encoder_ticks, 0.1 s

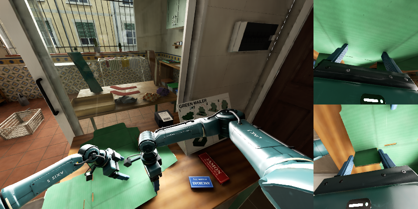R joints 74 35 -99 108 79 -81 -20, 367 -117 53, -13 -3 -99, 99 7 -14, 72. L joints 59 24 -82 79 -97 53 -38, 491 -5 19, 4 -53 -85, 100 8 0, 100. Torso joints 409. Base. Camera 113 -34 582, 81 -32 -50, -37 -93 0
2894,2442,926,3272,2950,1125,1823,72,2720,2321,1114,2946,942,2648,1616,100,409,0,0,2048

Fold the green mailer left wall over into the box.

2882,2448,929,3303,2948,1127,1885,68,2716,2315,1110,2946,962,2666,1567,100,409,0,0,2048
